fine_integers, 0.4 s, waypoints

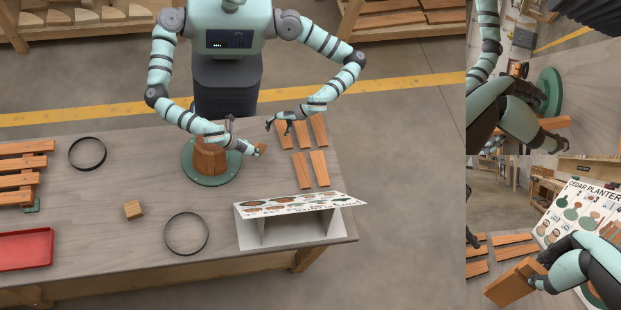R 544 88 986, -38 43 -82, 67 74 7, 10, tips 13 27 105, 19 49 106, 4 50 105. L 439 191 937, 39 -23 -89, 28 95 -12, 61, tips 12 -3 105, 18 -76 105, 4 -76 105. Base. Camera 1271 -78 2381, -45 5 -89, 3 100 4
54439,8807,98597,-8982,-24155,-3761,1026,1336,2669,10472,1853,4936,10581,369,4974,10476,43940,19121,93682,3519,26762,-2505,6059,1242,-280,10491,1817,-7565,10550,397,-7635,10485,0,0,0

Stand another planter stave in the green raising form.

54170,5271,100320,-7717,-28890,-3079,0,1647,4483,9862,1712,3744,10174,380,4522,10289,40706,21794,92205,-624,30117,-997,6048,1248,-291,10494,1811,-7604,10578,402,-7689,10514,-8,12,0
